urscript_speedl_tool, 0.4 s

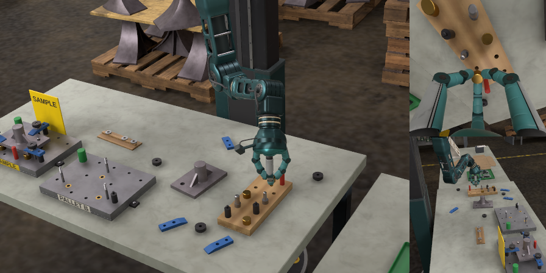R 109 999 1399, 1 100 -1, 13 0 99, 18, tips 0 -18 152, 14 8 152, -15 9 151. Base. Camera 1080, -4 52 85, 100 8 0

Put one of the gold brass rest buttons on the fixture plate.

speedl(in_tool([0.188, -0.017, -0.048, 0.00, 0.00, 0.55]), a=5)
rq_move(250)
set_thumb([0.000, 0.000, 0.000])
set_index([0.000, 0.000, 0.000])
set_middle([0.000, 0.000, 0.000])
set_base([0.000, 0.000, 0.000])
